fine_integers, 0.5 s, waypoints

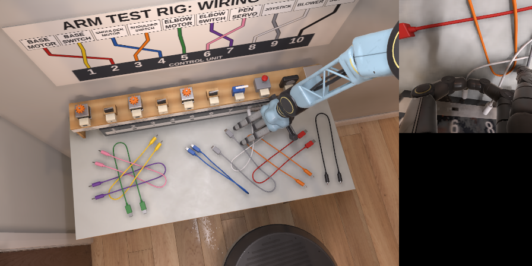R 670 -15 4, 9 10 -99, -14 99 9, 0, tips 0 -9 155, 30 114 166, 0 11 156, -30 114 166. Base. Camera 362 338 1157, 28 -8 -96, -27 -96 0
66985,-1547,383,-2124,30366,1473,0,0,-918,15531,3034,11378,16576,0,1085,15583,-3034,11358,16593,0,0,0

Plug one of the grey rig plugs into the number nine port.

66070,-1410,1635,-2124,30366,1474,0,0,461,14919,3034,10022,17443,0,-621,14760,-3034,9903,17482,6,0,-3
